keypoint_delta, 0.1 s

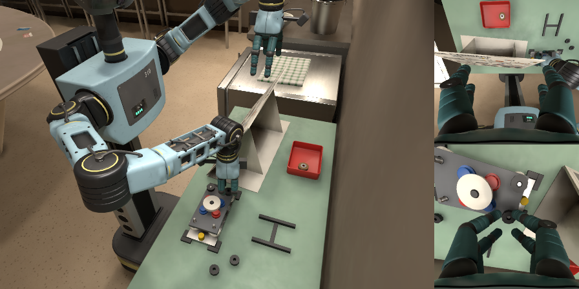R 7 649 527, 2 100 -1, 10 0 100, 15, tips 18 -16 131, 19 16 131, -19 16 130, -19 -16 131. L 120 327 703, 0 100 0, -37 0 -93, 112, tips 19 66 131, 19 -66 131, -19 -66 131, -19 66 131. Base. Camera 729, -3 67 75, 100 5 0

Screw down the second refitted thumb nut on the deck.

R499501503515499514476499491t500503500i500496500m500496500r500503500 L500500500501500500500500500 B500500500
